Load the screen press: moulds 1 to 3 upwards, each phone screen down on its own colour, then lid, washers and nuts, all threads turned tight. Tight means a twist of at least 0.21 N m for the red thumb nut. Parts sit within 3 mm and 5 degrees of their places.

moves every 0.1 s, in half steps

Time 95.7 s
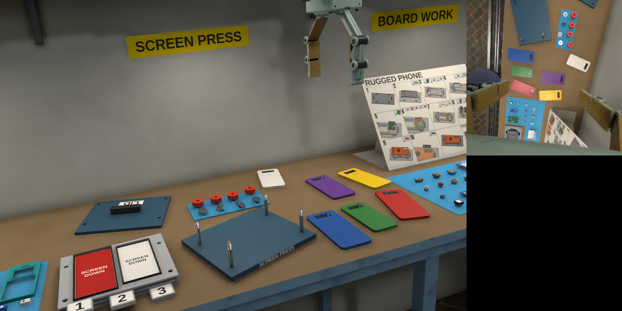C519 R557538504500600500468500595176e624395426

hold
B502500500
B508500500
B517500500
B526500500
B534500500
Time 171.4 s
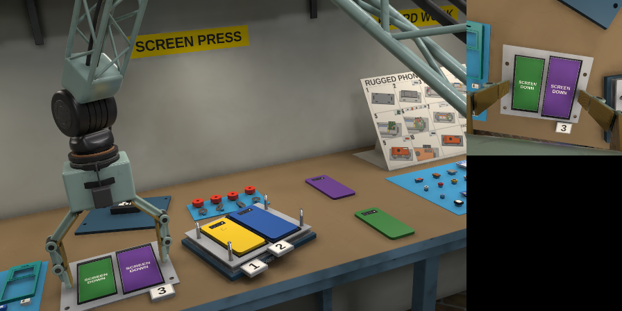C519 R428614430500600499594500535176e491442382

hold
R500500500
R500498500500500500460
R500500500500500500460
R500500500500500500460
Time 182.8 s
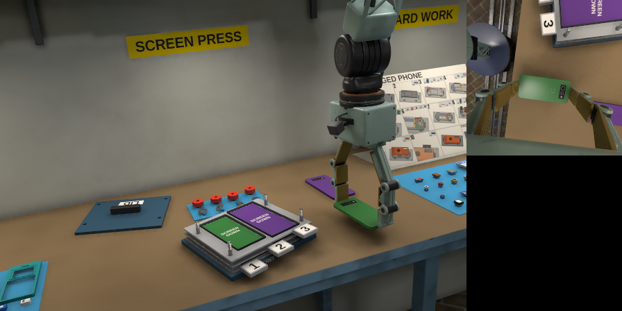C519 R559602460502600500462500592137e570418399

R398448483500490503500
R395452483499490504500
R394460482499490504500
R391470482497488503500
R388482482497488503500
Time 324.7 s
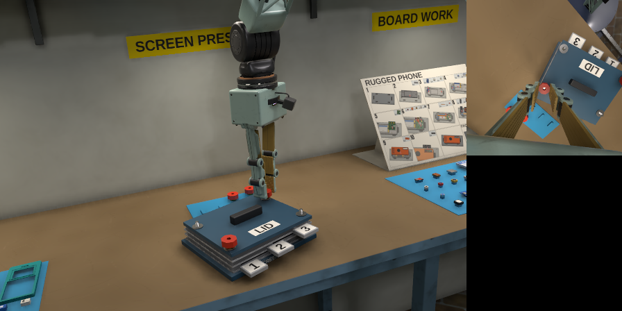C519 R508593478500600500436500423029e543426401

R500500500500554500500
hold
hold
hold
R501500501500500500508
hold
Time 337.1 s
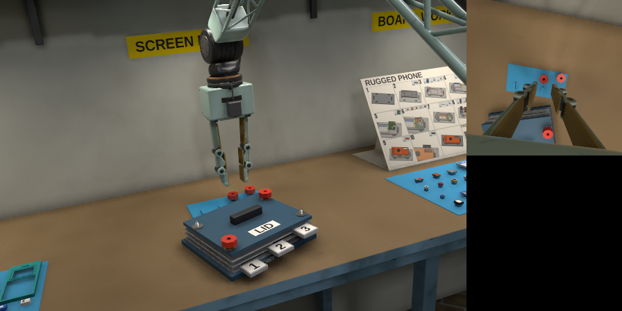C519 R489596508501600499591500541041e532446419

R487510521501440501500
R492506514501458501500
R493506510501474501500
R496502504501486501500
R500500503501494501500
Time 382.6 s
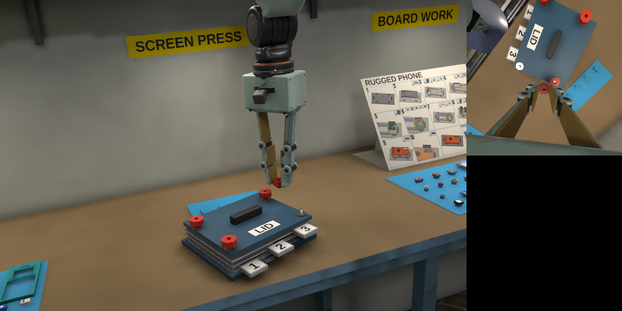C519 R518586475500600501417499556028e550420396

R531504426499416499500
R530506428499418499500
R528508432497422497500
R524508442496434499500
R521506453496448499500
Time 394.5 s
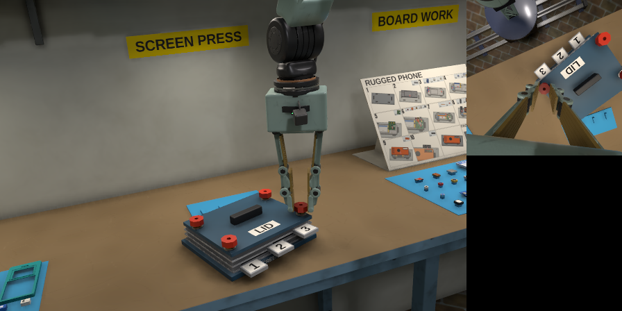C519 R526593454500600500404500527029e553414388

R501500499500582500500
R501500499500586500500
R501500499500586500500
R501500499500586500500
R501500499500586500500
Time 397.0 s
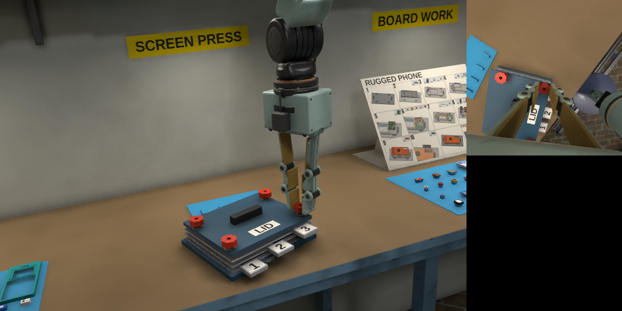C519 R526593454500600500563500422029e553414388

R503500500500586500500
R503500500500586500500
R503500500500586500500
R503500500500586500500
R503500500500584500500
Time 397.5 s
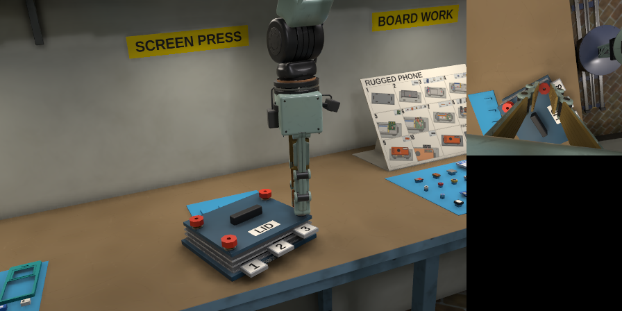C519 R526593454500600500492500400029e553414388

R503500500500584500500
R503500500500586500500
R503500500500586500500
R503500500500586500500
R503500500499564499500
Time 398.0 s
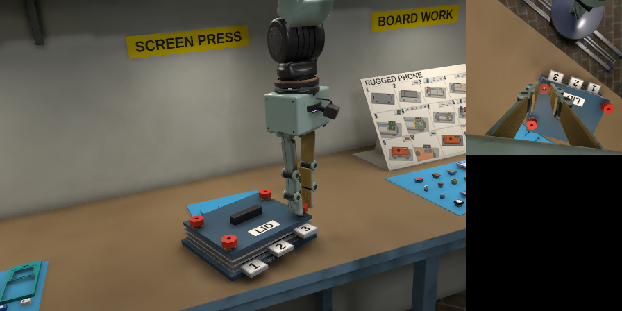C519 R526593454499600500426500433029e553414388

R503500500499532499500
hold
hold
R503500500500500500508
hold
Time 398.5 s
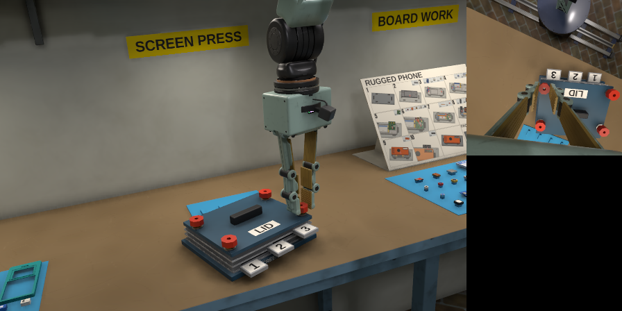C519 R526593454500600500417500444029e553414388

hold
hold
hold
R500500500500478500500
R499500499500446500500
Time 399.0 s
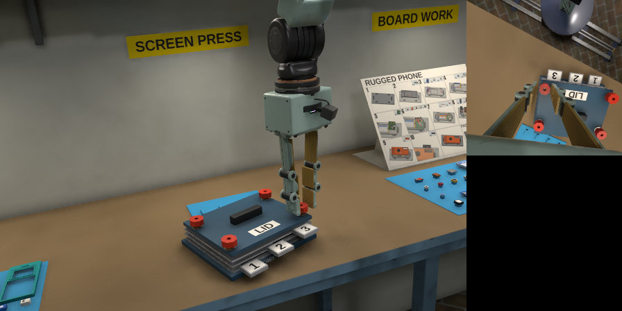C519 R526593454500600500424500436037e554414388

R500500500500424500500
R500500500500416500500
R500500500500416500500
R500500500500416500500
R500500500500416500500
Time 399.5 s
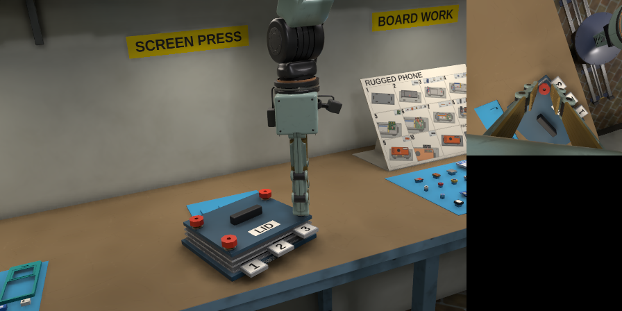C519 R526593454500600500488500401037e553414388

R500500500500416500500
R500500500500416500500
R500500500500416500500
R500500500500416500500
R500500500500416500500
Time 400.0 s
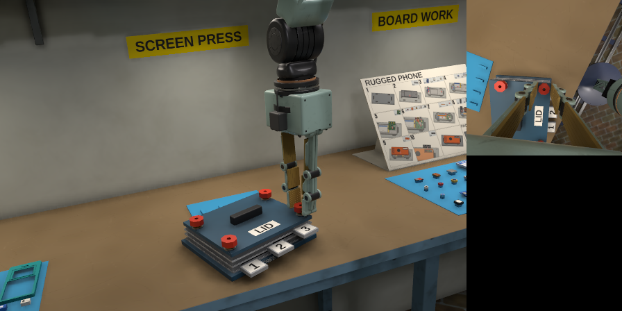C519 R526593454500600500559500419037e553414388

R500500500500418500500
R500500500500418500500
R500500500500416500500
R500500500500416500500
R500500500500416500500
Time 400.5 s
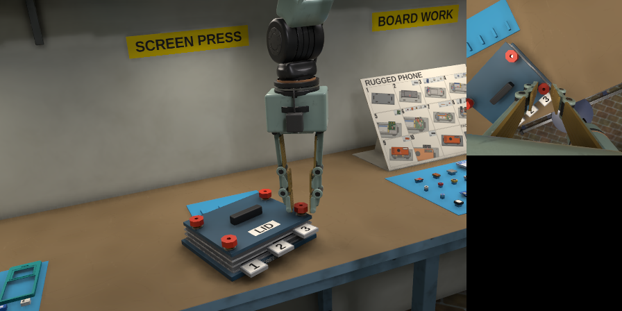C519 R526593454500600500598500482037e553414388

R500500500500416500500
R500500500500416500500
R500500500500416500500
R500500500500418500500
R500500500500416500500
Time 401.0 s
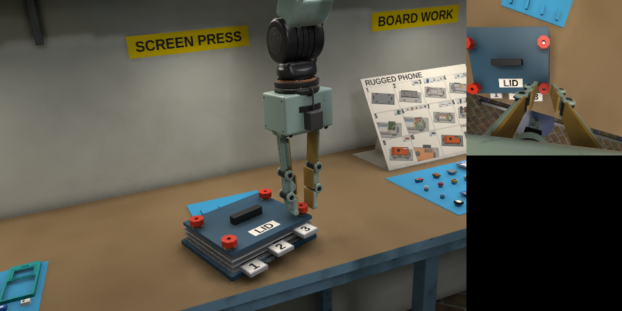C519 R526593454500600500584500554037e553414388

R500500500500416500500
R500500500500416500500
R500500500500416500500
R500500500500416500500
R500500500500418500500
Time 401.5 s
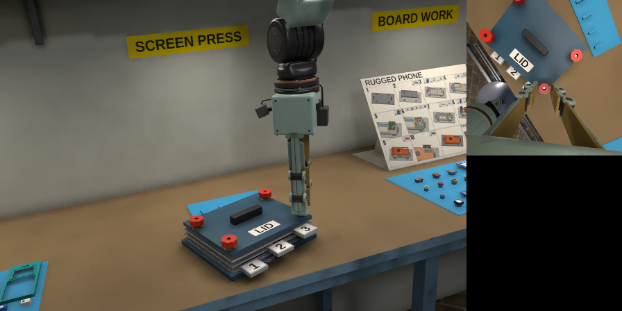C519 R526593454500600500524500597037e553414388

R500500500500418500500
R500500500500416500500
R500500500500416500500
R500500500500416500500
R500500500500416500500
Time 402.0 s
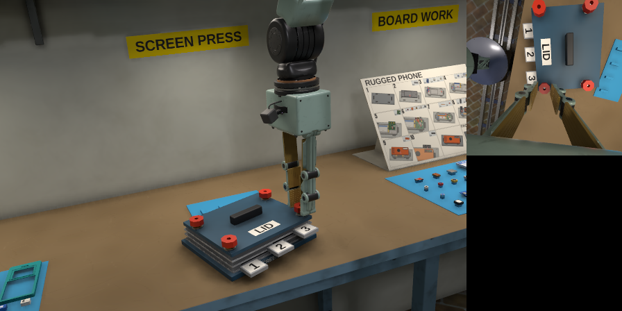C519 R526593454500600500451500587037e553414388

R500500500500416500500
R500500500500416500500
R500500500500416500500
R500500500500416500500
R500500500500426500500
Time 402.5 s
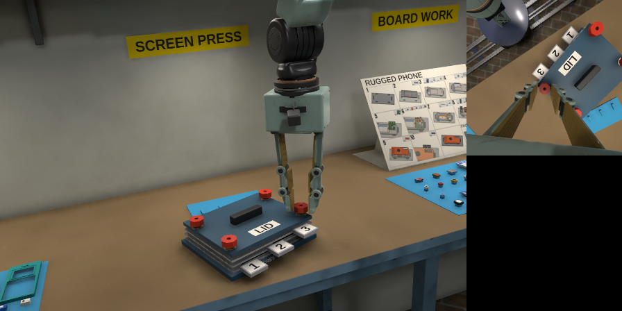C519 R526593454500600500405500530037e553414388

R500500500500458500500
R500500500500486500500
hold
R500500500500500500489
hold
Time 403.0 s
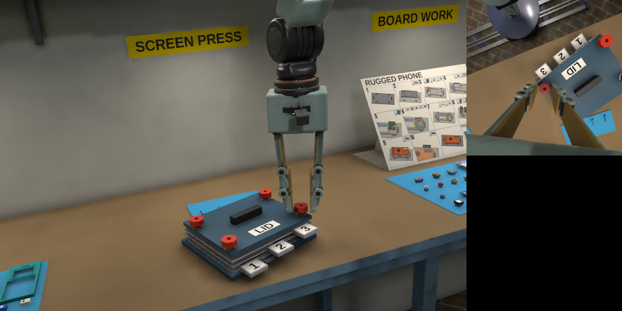C519 R526593454500600500402500518035e553414388

hold
hold
R501500499500512500500
R501500499500542500500
R501500499500570500500
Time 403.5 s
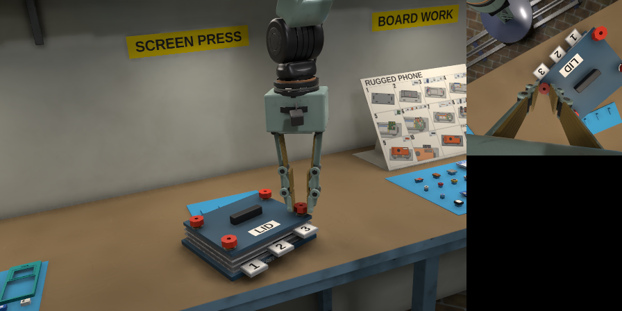C519 R526593454500600500407500536029e553414388

R501500499500582500500
R501500499500584500500
R501500499500586500500
R501500499500586500500
R501500499500586500500
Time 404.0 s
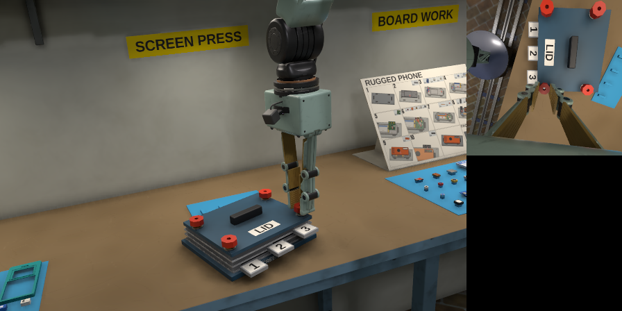C519 R526593454500600500456500590029e553414388

R501500499500586500500
R501500499500586500500
R501500499500586500500
R500500500500586500500
R500500500500586500500
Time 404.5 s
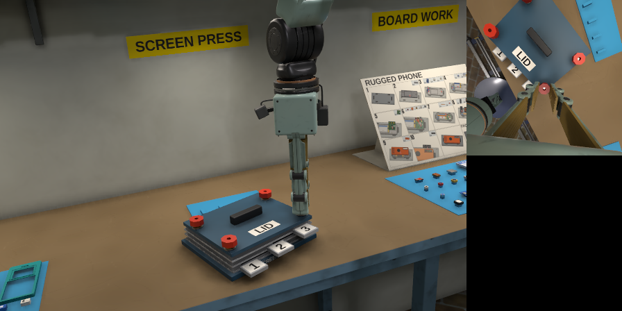C519 R526593454500600500530500595029e553414388

R501500501500584500500
R501500501500584500500
R501500501500584500500
R501500501500584500500
R501500501500584500500
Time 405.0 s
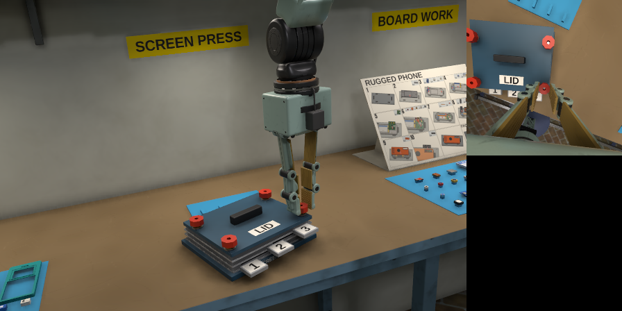C519 R526593454500600500587500549029e553414388

R501500501500584500500
R501500501500584500500
R501500501500584500500
R501500501500584500500
R501500501500584500500
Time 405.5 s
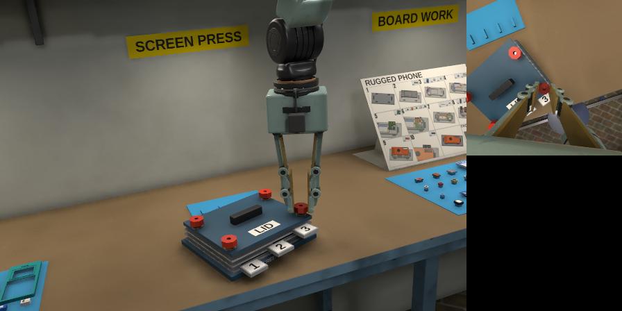C519 R526593454500600500597500476029e553414388

R501500501500584500500
R503500500500584500500
R503500500500584500500
R503500500500584500500
R503500500500584500500
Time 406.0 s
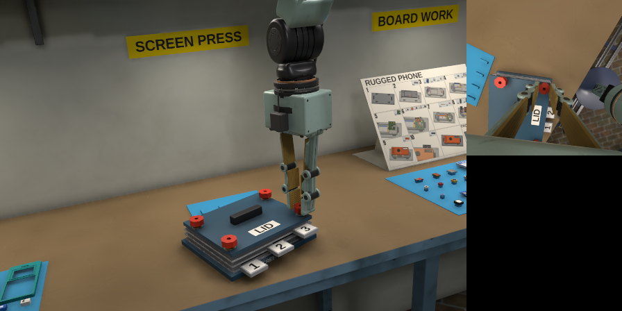C519 R526593454500600500554500416029e553414388

R503500500500584500500
R503500500500584500500
R503500500500584500500
R503500500500584500500
R503500500500584500500
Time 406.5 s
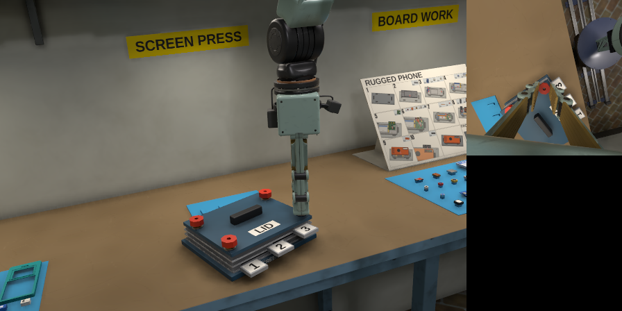C519 R526593454500600500481500402029e553414388

R503500500500584500500
R503500500500584500500
R503500500500584500500
R503500500499582499500
R503500500499558499500
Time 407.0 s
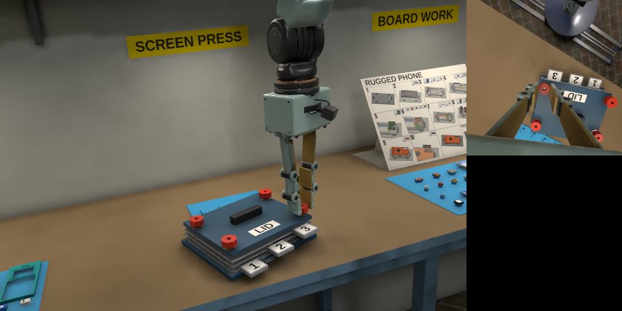C519 R526593454500600500420500440029e553414388

hold
hold
hold
R503500500500498500508
hold
hold
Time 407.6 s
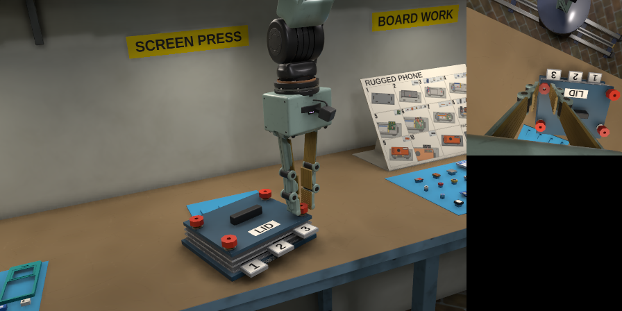C519 R526593454500600500417500444033e553414388

hold
R500500500500488500500
R500500500500456500500
R500500500500430500500
R500500500500418500500
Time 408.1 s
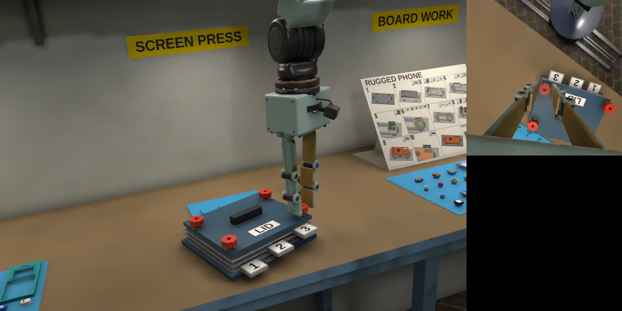C519 R526593454500600500435500424037e553414388

R500500500500416500500
R500500500500416500500
R499500499500416500500
R499500499500416500500
R500500500500416500500
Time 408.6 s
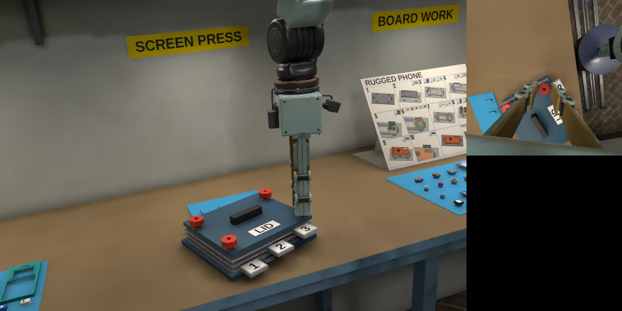C519 R526593454500600500505500400037e553414388

R501500501500416500500
R500500500500416500500
R500500500500416500500
R500500500500416500500
R500500500500416500500
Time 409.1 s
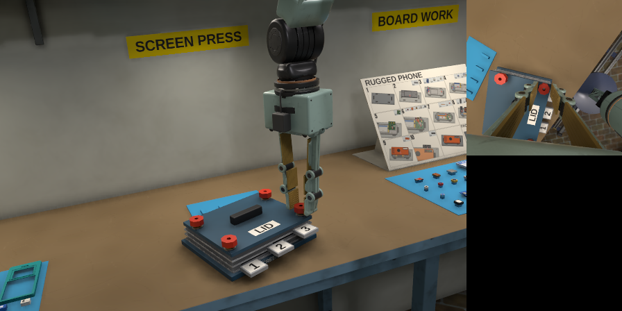C519 R526593454500600500573500431037e553414388

R500500500500416500500
R500500500500416500500
R500500500500416500500
R500500500500416500500
R500500500500418500500
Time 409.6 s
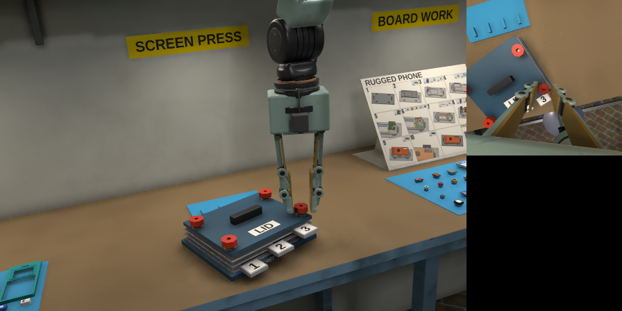C519 R526593454500600500600500500037e553414388

R500500500500418500500
R500500500500416500500
R500500500500416500500
R500500500500416500500
R500500500500416500500
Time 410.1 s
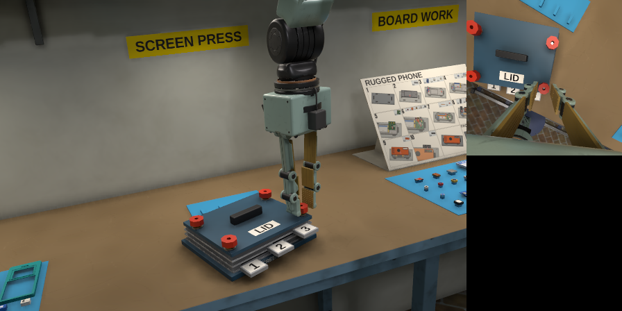C519 R526593454500600500573500568037e553414388

R500500500500416500500
R500500500500416500500
R500500500500416500500
R500500500500418500500
R500500500500418500500
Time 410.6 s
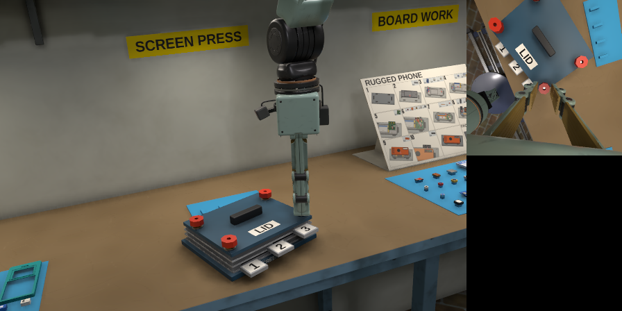C519 R526593454500600500506500600037e553414388

R500500500500416500500
R500500500500416500500
R500500500500416500500
R500500500500416500500
R500500500500416500500
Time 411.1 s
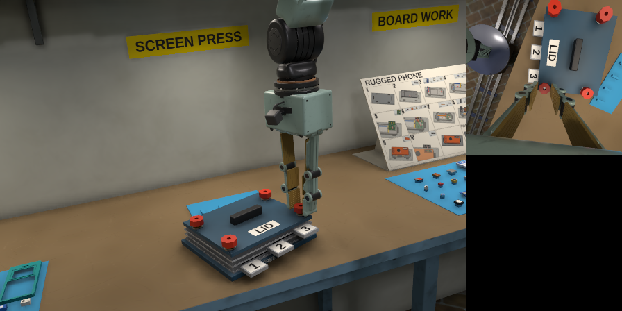C519 R526593454500600500436500577037e553414388

R500500500500416500500
R500500500500416500500
R500500500500420500500
R500500500500446500500
hold
